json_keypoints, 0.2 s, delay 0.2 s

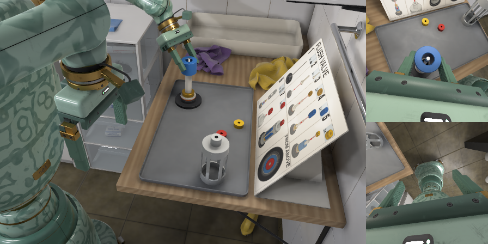R 409 -45 1123, 0 0 -100, 0 -100 0, 110. L 355 502 957, 62 -26 -74, -39 -92 -1, 51. Base. Camera 683 -359 1503, -28 70 -65, 93 38 0
{"right": {"points": [409.2, -44.8, 1243.3, 409.1, 20.2, 1123.3, 409.2, -109.8, 1123.3]}, "left": {"points": [280.4, 532.9, 1045.0, 341.5, 469.1, 956.3, 369.0, 534.4, 956.7]}, "base": [0.0, 0.0, 0.000]}

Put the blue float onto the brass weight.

{"right": {"points": [409.0, -45.0, 1243.3, 408.9, 20.0, 1123.3, 409.0, -110.0, 1123.3]}, "left": {"points": [280.0, 532.2, 993.4, 342.7, 473.3, 904.4, 366.4, 529.6, 904.8]}}
